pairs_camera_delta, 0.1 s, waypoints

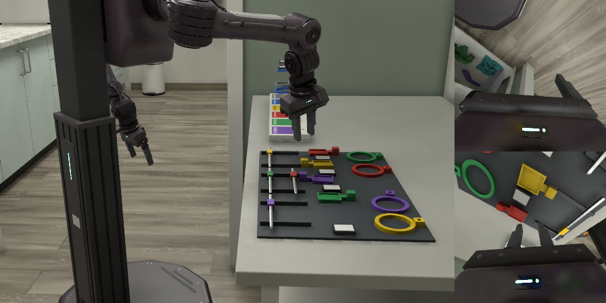R 200 -48 1375, 11 81 58, -86 37 -36, 32. L -321 23 1969, 23 84 50, -65 -24 72, 110. Base. Camera 1305, -1 -94 -33

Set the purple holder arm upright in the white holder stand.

R: position x=-35 y=+36 z=-85 rotation rx=+7.4 ry=+7.8 rz=+9.3 | L: position x=+0 y=+0 z=+1 | base forward=+0 left=+0 turn_left=+0.0
